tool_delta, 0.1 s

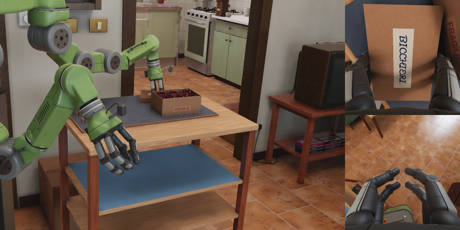R -87 475 968, 58 78 -25, -42 2 -91, 10, tips 18 -13 147, 18 13 146, -18 13 146, -18 -13 146. L -32 590 1972, 21 98 0, 1 0 -100, 126, tips 18 76 145, 18 -76 145, -18 -78 145, -18 79 144. Base. Camera 618, 2 33 94, 100 -6 0

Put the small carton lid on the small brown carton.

R500500500500500500501t500500499i500500500m500500501r500500501 L500500500t500498500i500505502m500507503r500496502 B500500500
